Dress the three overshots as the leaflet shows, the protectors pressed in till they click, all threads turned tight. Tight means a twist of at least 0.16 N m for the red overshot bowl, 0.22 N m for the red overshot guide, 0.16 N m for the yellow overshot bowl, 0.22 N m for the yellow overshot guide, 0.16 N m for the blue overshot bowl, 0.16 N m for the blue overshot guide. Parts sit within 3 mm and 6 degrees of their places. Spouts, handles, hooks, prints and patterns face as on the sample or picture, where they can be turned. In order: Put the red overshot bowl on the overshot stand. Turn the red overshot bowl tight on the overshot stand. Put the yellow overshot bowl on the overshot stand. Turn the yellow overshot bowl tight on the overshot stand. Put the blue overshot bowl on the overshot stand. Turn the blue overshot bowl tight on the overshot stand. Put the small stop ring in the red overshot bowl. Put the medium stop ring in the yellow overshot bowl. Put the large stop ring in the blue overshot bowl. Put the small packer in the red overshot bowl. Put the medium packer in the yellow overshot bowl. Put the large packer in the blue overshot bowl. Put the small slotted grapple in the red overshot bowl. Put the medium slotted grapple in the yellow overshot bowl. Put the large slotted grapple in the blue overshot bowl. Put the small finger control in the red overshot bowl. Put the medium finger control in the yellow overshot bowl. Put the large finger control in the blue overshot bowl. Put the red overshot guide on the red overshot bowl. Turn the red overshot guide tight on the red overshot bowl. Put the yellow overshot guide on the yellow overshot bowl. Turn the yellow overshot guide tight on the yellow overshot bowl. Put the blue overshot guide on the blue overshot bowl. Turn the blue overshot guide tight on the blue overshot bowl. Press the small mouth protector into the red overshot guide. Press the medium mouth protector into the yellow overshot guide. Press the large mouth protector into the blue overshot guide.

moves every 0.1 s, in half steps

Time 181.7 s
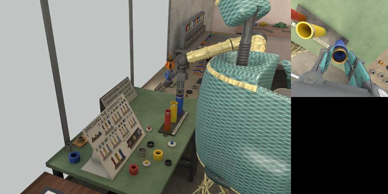C528 R560717674500600500511500599043e674621662

R500510500
R500510500
R500508498
R500508498
R500508498
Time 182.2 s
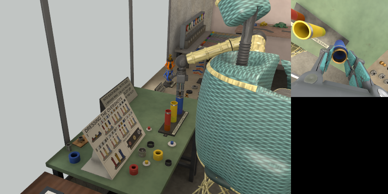C528 R560720674500600500511500599043e673621663

hold
R500500498
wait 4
R500498498
hold
hold
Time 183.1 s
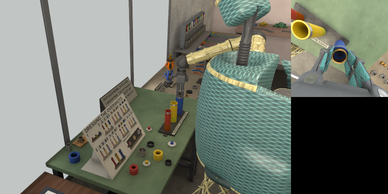C528 R560721674500600500511500599043e673621663

R500498498500500500511
hold
hold
hold
R500490498
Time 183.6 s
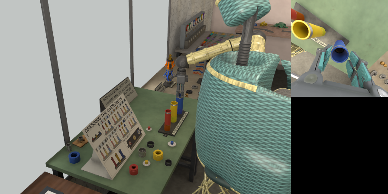C528 R560721674500600500511500599054e673621663

R498474498
R482456491500498500495
R457442480e473476509
R431444468500496500500
R413462460500494500500
